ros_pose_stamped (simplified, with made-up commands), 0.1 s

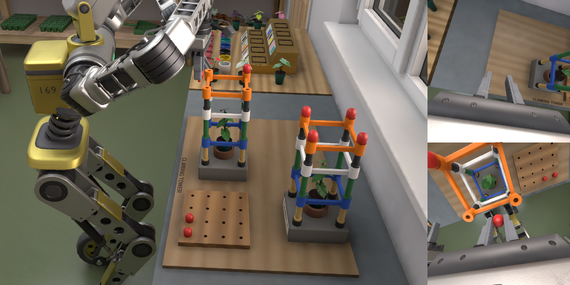R 352 -129 340, 0 0 -100, -31 -95 0, 21. L 410 135 236, 52 -10 -85, -18 -98 0, 30. Base. Camera 221 -1229 854, 13 82 -56, 99 -14 3
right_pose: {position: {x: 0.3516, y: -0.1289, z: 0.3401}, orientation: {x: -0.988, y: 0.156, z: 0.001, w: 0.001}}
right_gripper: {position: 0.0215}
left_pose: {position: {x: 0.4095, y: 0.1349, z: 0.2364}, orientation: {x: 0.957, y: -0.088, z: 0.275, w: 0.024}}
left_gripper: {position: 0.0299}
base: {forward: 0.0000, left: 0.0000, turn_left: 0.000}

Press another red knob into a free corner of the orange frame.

right_pose: {position: {x: 0.3739, y: -0.0918, z: 0.3571}, orientation: {x: -0.988, y: 0.156, z: 0.000, w: 0.003}}
right_gripper: {position: 0.0005}
left_pose: {position: {x: 0.4096, y: 0.1349, z: 0.2364}, orientation: {x: 0.957, y: -0.088, z: 0.275, w: 0.025}}
base: {forward: -0.0002, left: -0.0001, turn_left: 0.000}
